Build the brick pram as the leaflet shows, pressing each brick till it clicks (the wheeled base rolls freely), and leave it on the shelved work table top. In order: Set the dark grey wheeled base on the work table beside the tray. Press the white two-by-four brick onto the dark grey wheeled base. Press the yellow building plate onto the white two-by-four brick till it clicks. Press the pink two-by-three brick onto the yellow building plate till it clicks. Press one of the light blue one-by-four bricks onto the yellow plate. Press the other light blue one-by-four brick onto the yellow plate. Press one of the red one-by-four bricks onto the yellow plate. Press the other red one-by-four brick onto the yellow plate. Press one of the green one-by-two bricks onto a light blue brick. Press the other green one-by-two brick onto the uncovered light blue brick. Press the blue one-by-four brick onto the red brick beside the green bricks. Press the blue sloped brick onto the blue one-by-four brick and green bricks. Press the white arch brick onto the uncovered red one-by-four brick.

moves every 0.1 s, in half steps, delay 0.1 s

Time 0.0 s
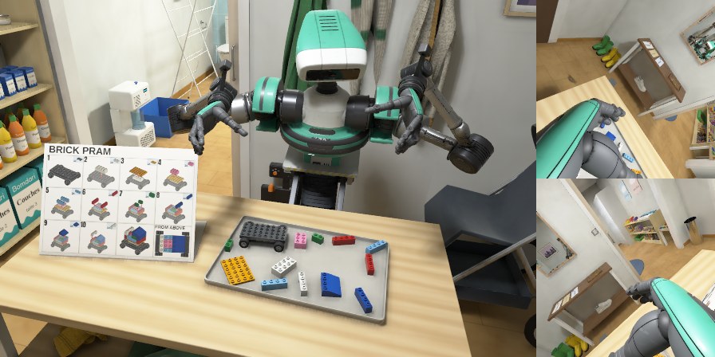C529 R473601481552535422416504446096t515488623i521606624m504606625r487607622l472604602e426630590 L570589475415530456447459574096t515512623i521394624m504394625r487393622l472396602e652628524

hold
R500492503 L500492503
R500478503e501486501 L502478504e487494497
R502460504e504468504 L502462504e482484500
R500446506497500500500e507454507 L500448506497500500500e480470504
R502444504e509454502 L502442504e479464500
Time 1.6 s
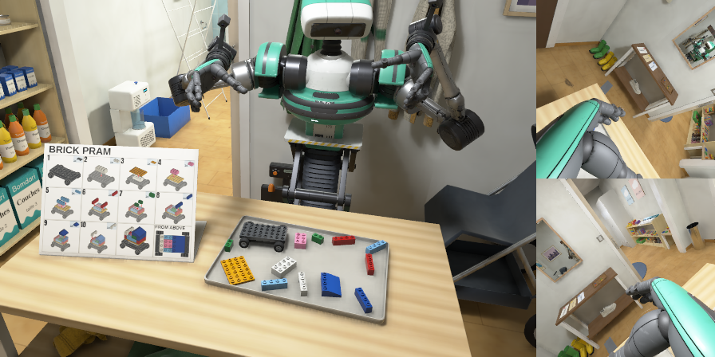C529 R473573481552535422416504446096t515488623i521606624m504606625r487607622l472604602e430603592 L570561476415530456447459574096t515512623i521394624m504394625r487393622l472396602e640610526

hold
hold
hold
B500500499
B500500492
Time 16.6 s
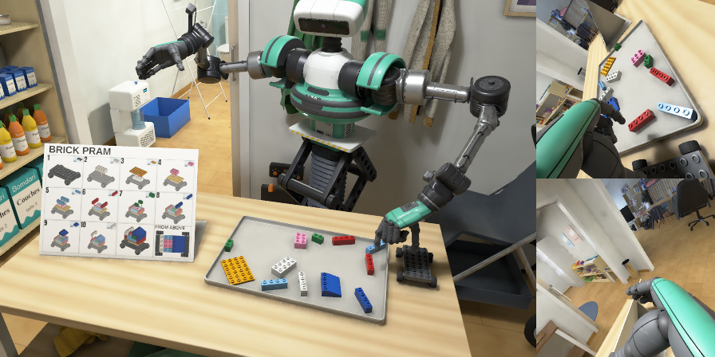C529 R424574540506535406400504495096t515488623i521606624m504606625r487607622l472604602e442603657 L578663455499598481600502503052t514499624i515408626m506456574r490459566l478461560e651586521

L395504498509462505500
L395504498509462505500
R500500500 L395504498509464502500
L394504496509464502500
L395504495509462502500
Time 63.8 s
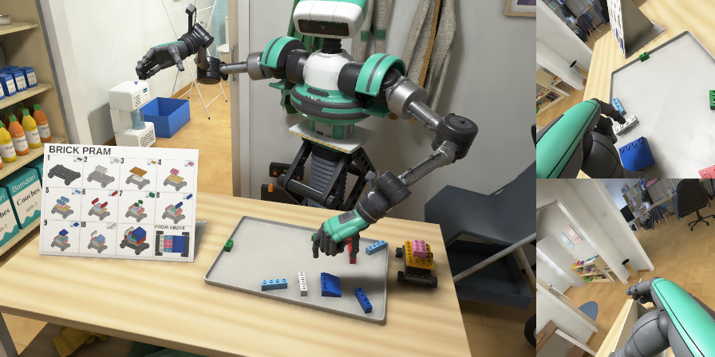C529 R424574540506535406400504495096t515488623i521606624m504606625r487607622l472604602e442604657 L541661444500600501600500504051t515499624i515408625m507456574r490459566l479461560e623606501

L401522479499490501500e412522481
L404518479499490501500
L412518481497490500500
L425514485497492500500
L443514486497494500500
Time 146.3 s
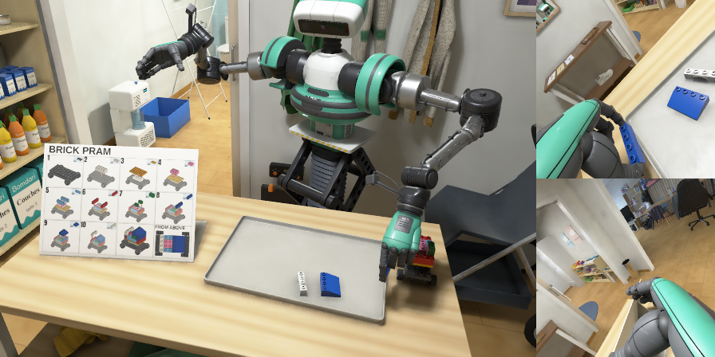C529 R424574540506535406400504495096t515488623i521606624m504606625r487607622l472604602e442604657 L574659434500600500553500585037t516488624i515416625m506455563r490457556l478458551e643585512

L528482511500538500500
L528482511500538500500
L528482511501538501500
L526484513501538501500
L525484514500538500500
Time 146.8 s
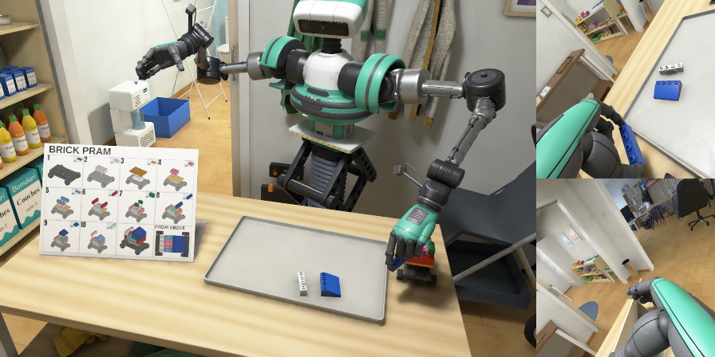C529 R424574540506535406400504495096t515488623i521606624m504606625r487607622l472604602e442604657 L581654436500600500578500563038t515489624i514416625m506455563r490457556l478458551e645578515

L525484514500540500500
L525482511500540500500
L525482511500540500500
L526484513500540500500
L526482513500538500500
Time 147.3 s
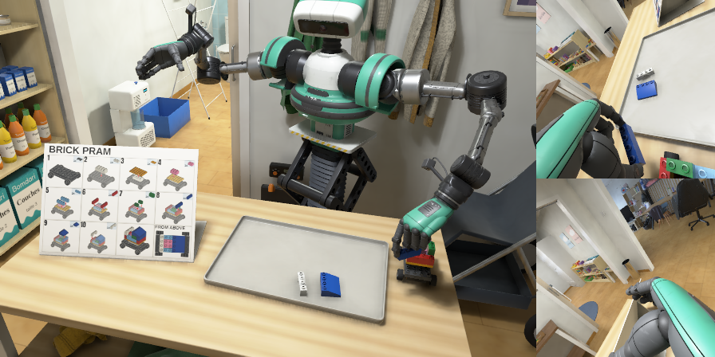C529 R424574540506535406400504495096t515488623i521606624m504606625r487607622l472604602e442604657 L587650440499600500595501533038t515489624i514416625m506455563r490457556l478458551e647580517

L526484513500538500500
L526482513500538500500
L526484513501540499500
L526482513501538499500
L526486513500538500500
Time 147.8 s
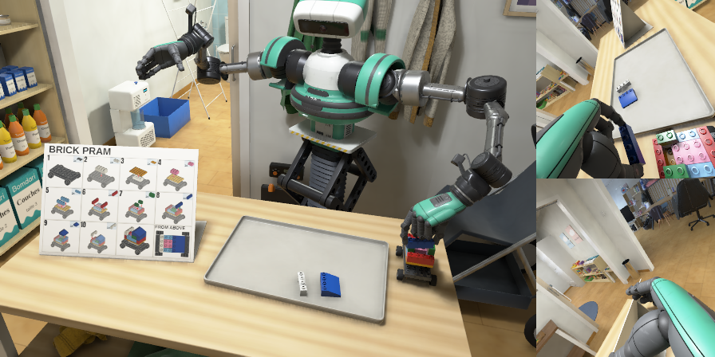C529 R424574540506535406400504495096t515488623i521606624m504606625r487607622l472604602e442604657 L594646443499600500600501499038t515489624i514416625m506455563r490457556l478458551e646583516

L525492511500536500500
L520510507500528500500
L513528506501520499500
L507530504
L501524501
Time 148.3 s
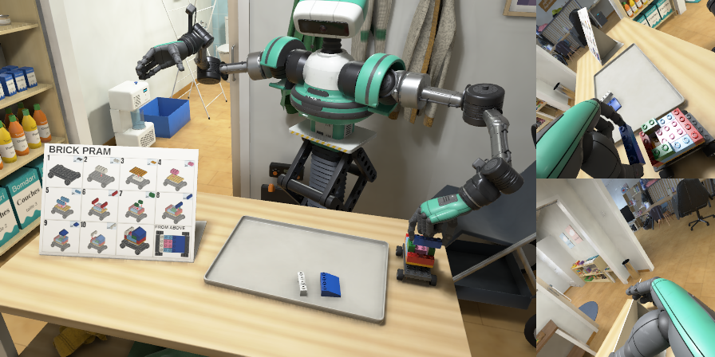C529 R424574540506535406400504495096t515488623i521606624m504606625r487607622l472604602e442604657 L598648445499600500597501477038t515489624i514416625m506455563r490457556l478458551e645587514

hold
hold
L500500500
hold
Lt501471494i504529495
L497500503501502499500
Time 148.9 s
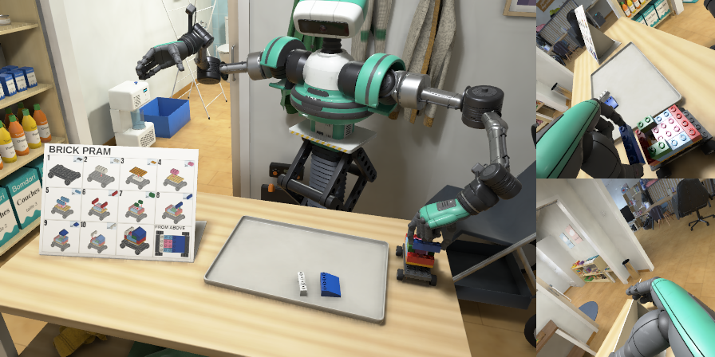C529 R424574540506535406400504495096t515488623i521606624m504606625r487607622l472604602e442604657 L599651445500600500597500477037t515489624i515416625m506455563r490457556l478458551e645588513

L498502506
L498512506501500499500t501469494i502531494
L499520504501500499500
L497522503t503468494i503532494
L500516500
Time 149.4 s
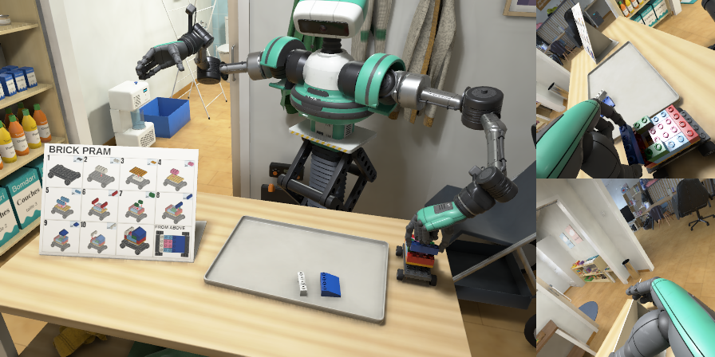C529 R424574540506535406400504495096t515488623i521606624m504606625r487607622l472604602e442604657 L598653446501600502597500476037t513488624i515416625m506455563r490457556l478458551e644589513

Lt503470494i503530494
hold
Lt504468494i502531494
hold
L500500500
L500502503500496500500t504469494
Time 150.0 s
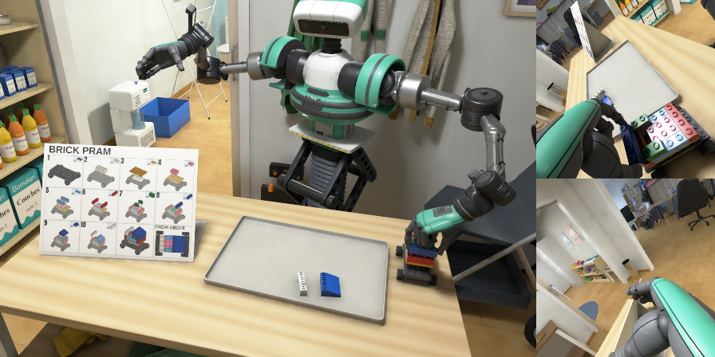C529 R424574540506535406400504495096t515488623i521606624m504606625r487607622l472604602e442604657 L598655446501600502597499476037t514488624i516416626m506455563r490457556l478458551e644590513

L499502504500494500500
L499500507500492500500
L499502507499494499500
L499504504499496499500
L499506501
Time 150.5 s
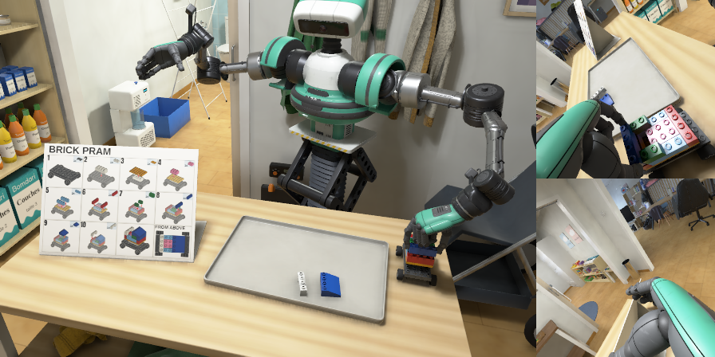C529 R424574540506535406400504495096t515488623i521606624m504606625r487607622l472604602e442604657 L598656447502600501598499481037t515489624i516416626m506455563r490457556l478458551e645587514

L500508500
L500510500
L500506500
Lt504469493i501530494
hold
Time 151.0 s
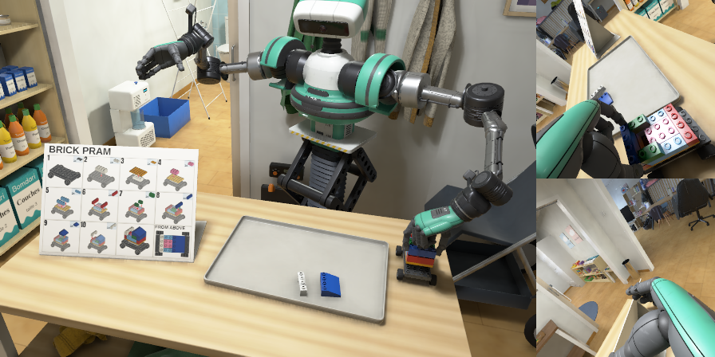C529 R424574540506535406400504495096t515488623i521606624m504606625r487607622l472604602e442604657 L598657447502600501598499481037t514489624i516417626m506455563r490457556l478458551e645587514

hold
hold
Lt505470494i503529495
Lt504472495i502528495
L500506500i503527496
